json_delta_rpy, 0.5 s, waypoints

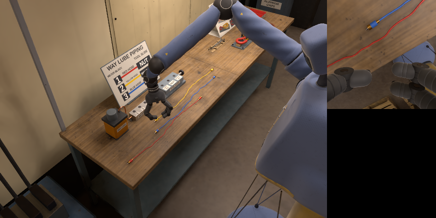R 738 145 167, -24 5 -97, -59 -80 10, 26, tips 0 -25 158, 15 23 160, -15 23 160. Base. Camera 3 1018 1294, 46 -57 -68, -79 -61 -2

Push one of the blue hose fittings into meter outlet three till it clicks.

{"arm": {"position": {"x": 44.2, "y": -22.0, "z": -78.4}, "rotation": {"roll": -4.2, "pitch": -7.9, "yaw": -32.6}, "thumb": {"thumb_x": 0.0, "thumb_y": -0.1, "thumb_z": 0.1}, "index": {"index_x": 0.0, "index_y": -0.4, "index_z": -0.4}, "middle": {"middle_x": 0.0, "middle_y": -0.4, "middle_z": -0.4}}, "base": {"forward": 0.0, "left": -0.1, "turn_left": 0.0}}
